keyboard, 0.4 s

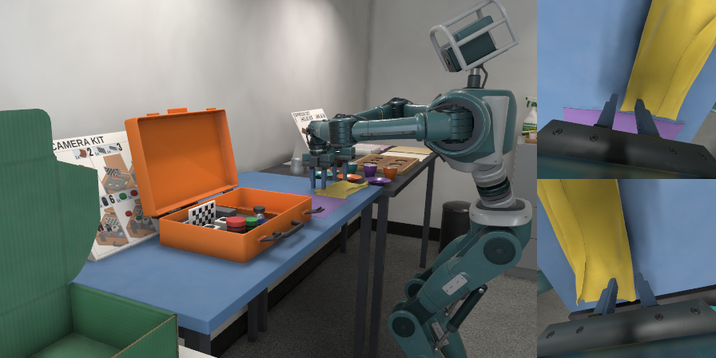R 288 384 1824, 3 100 -1, -87 3 50, 32. L 189 388 1684, 4 100 -2, 86 -4 -50, 30. Base. Camera 417, 0 21 98, 100 -1 0

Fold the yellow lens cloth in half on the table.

R> a2 f14 w1 L> a1 f10 w1
